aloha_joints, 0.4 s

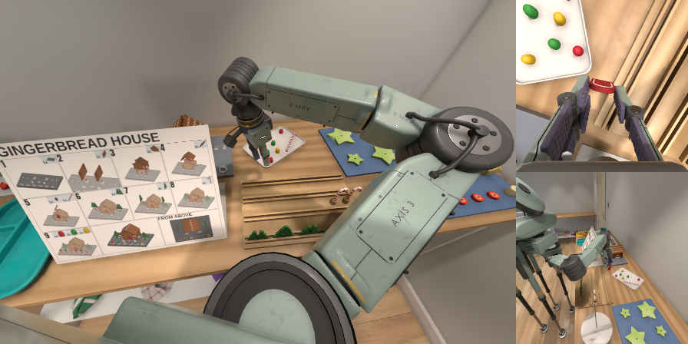R joints 45 108 -75 122 -77 101 -54, 620 88 945, 15 -18 -97, -73 -69 1, 30. Torso joints 618. Base. Head 13 50. Camera 231 17 1343, 63 14 -77, 22 -98 0
[0.787, 1.889, -1.314, 2.137, -1.350, 1.759, -0.949, 0.25, 0.618, 0.000, 0.000, 0.000, 0.220, 0.872]

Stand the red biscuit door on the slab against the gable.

[0.673, 1.864, -1.336, 2.108, -1.419, 1.720, -1.177, 0.23, 0.618, 0.000, 0.000, 0.000, 0.219, 0.872]
